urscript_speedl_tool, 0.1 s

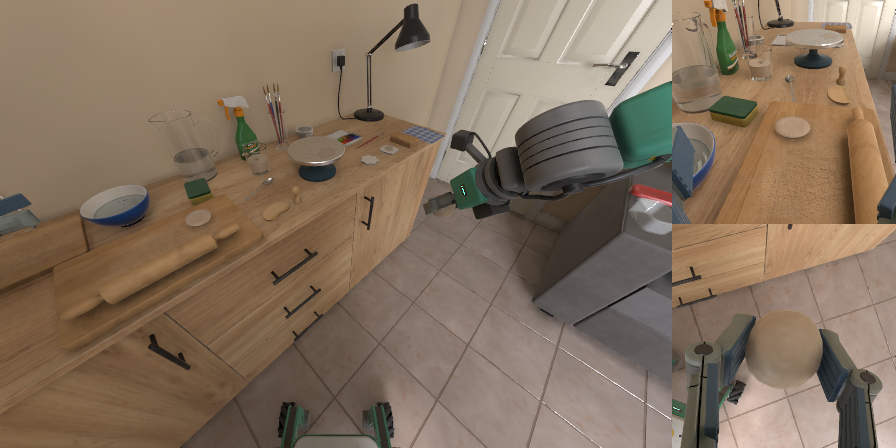R 212 290 349, -15 82 55, 97 0 26, 41. L -508 238 287, 57 7 82, 81 -19 -55, 116. Base. Head 0 44. Camera 625, 0 70 72, 100 0 0

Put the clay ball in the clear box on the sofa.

speedl(in_tool([0.000, 0.000, 0.000, 0.00, 0.00, 0.00]), a=5) # right
rq_move(167) # right
speedl(in_tool([0.000, 0.000, 0.000, 0.00, 0.00, 0.00]), a=5) # left
rq_move(0) # left
set_base([-0.149, -0.066, -0.56])
set_head([0.00, 0.00])
